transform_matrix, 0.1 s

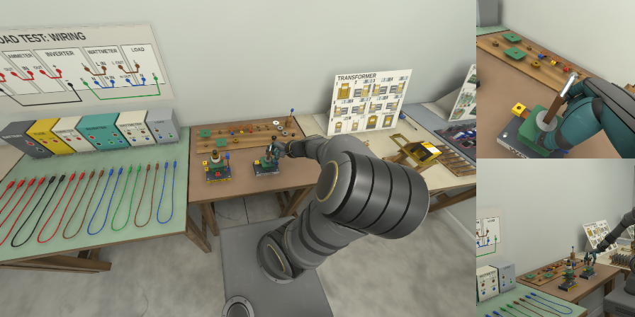R 404 -58 80, 0 39 -92, 100 -1 0, 28, tips 13 12 105, 13 67 105, 5 37 63. Base. Head -10 52. Camera 13 146 613, 61 -11 -79, -17 -99 0
matrix: 0.013 1.000 0.003 0.404 0.921 -0.013 0.389 -0.058 0.389 -0.003 -0.921 0.080; gripper: 0.028; thumb: 0.013 0.012 0.105; index: 0.013 0.067 0.105; middle: 0.005 0.037 0.063
base: 0.000 0.000 0.000
head: -0.173 0.909

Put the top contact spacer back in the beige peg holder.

matrix: 0.014 1.000 0.005 0.406 0.922 -0.014 0.388 -0.057 0.388 -0.001 -0.922 0.067; thumb: 0.013 0.011 0.104
